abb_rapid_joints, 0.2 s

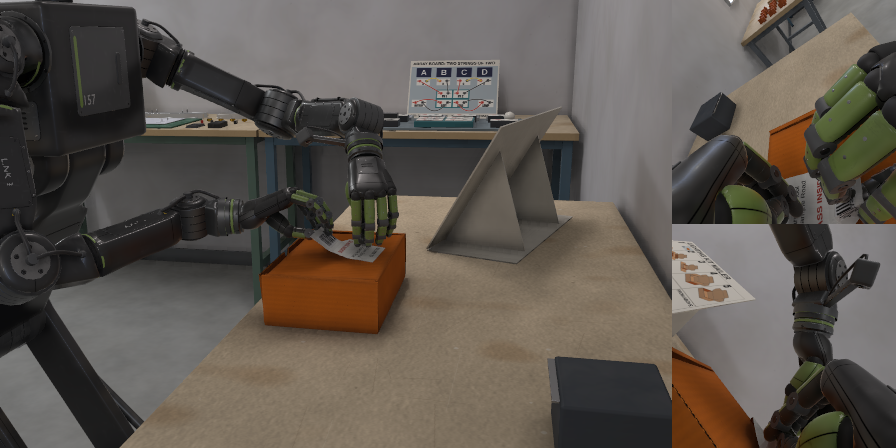R joints 18 21 -63 107 -60 -49 67, 483 10 111, 81 7 -58, 52 36 77, 0, tips 12 47 121, 23 46 124, 4 57 126, -13 67 121, -27 69 109. L joints 60 22 -64 74 80 -57 -32, 555 6 108, 3 -8 -100, -32 94 -9, 0, tips 15 -58 118, 22 -46 123, 5 -49 124, -13 -51 122, -28 -53 109. Torso joints 463. Base. Camera 808 -1113 434, -25 93 -25, 97 25 -2
T_ROB_R: MoveAbsJ [17.6,21.0,-63.0,107.3,-59.7,-49.5,67.2], vmax, fine, tool0;
T_ROB_R: g_MoveTo 0.0;
T_ROB_R: Set_thumb [11.9,47.1,120.7];
T_ROB_R: Set_index [22.7,45.9,124.1];
T_ROB_R: Set_middle [4.0,57.2,125.8];
T_ROB_R: Set_ring [-12.7,67.5,121.1];
T_ROB_R: Set_little [-27.0,69.4,109.0];
T_ROB_L: MoveAbsJ [60.5,21.6,-64.3,74.0,80.2,-57.1,-31.6], vmax, fine, tool0;
T_ROB_L: g_MoveTo 0.0;
T_ROB_L: Set_thumb [15.0,-58.4,117.9];
T_ROB_L: Set_index [22.0,-46.3,123.5];
T_ROB_L: Set_middle [5.1,-48.6,124.3];
T_ROB_L: Set_ring [-12.6,-51.0,121.8];
T_ROB_L: Set_little [-28.0,-52.9,109.0];
Set_torso [463.5];
Set_base [0.0,0.0,0.0];

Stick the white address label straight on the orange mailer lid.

T_ROB_R: MoveAbsJ [17.7,21.0,-63.0,107.1,-59.7,-49.4,67.3], vmax, fine, tool0;
T_ROB_R: Set_thumb [19.5,52.6,118.7];
T_ROB_R: Set_index [21.1,41.2,122.0];
T_ROB_R: Set_middle [4.3,53.9,124.3];
T_ROB_R: Set_ring [-12.7,66.8,121.4];
T_ROB_R: Set_little [-27.5,69.3,109.0];
T_ROB_L: MoveAbsJ [60.0,21.5,-64.3,73.6,80.1,-56.7,-32.2], vmax, fine, tool0;
T_ROB_L: Set_thumb [19.5,-76.4,105.9];
T_ROB_L: Set_index [18.9,-31.8,115.5];
T_ROB_L: Set_middle [5.1,-40.0,119.5];
T_ROB_L: Set_ring [-12.6,-51.0,121.1];
Set_base [-0.1,0.0,0.0];
